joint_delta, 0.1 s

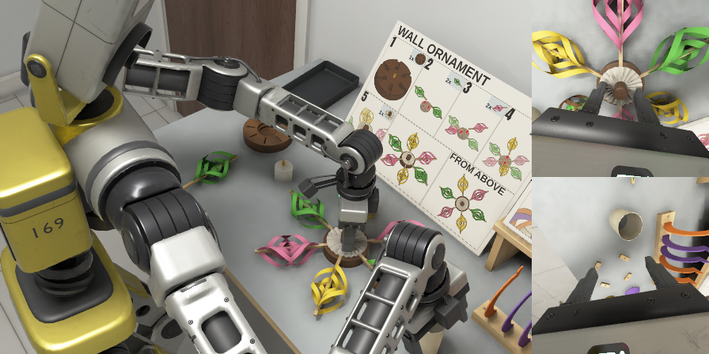R joints -5 68 13 122 -122 98 106, 373 -434 136, 27 -18 -95, 96 13 25, 84. L joints 72 -17 -86 54 -109 88 -147, 430 -147 48, 0 0 -100, 61 79 0, 49. Torso joints 384. Base. Camera -127 -742 974, 38 61 -70, 85 -53 0

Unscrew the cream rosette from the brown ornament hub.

L497499498496498496498500
